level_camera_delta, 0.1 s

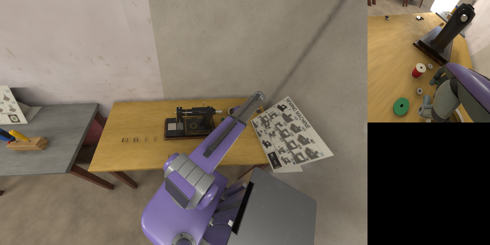R 414 820 645, 8 100 -6, -100 8 -5, 11, tips 18 27 104, 17 69 105, 7 36 86, -9 31 78, -18 32 70. Base. Head -55 53. Camera 1669, 0 80 60, 100 0 0

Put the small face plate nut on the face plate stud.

R492525494506490511501t500500500i500500500m500500500r500500500l500500501 B500500500
